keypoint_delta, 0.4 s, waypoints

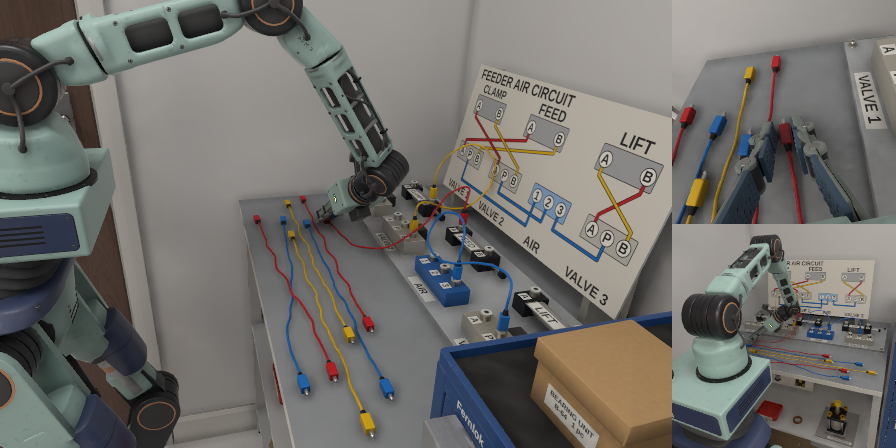R -11 481 1072, -39 62 69, 87 0 49, 21. Base. Camera 504, 1 43 90, 100 -2 0

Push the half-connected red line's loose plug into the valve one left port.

R499500500520500510484500490 B500500500
